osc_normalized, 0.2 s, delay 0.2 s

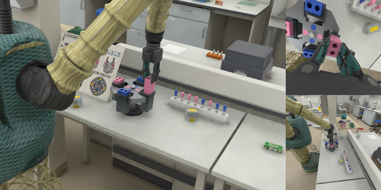R 626 -199 215, 0 0 -100, 20 -98 0, 32. Base. Camera -518 -1110 881, 68 56 -46, 66 -74 7

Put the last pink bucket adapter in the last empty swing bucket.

[-0.001, 0.004, -0.116, 0.000, 0.000, 0.000, 0.60, 0.000, 0.000, 0.000]
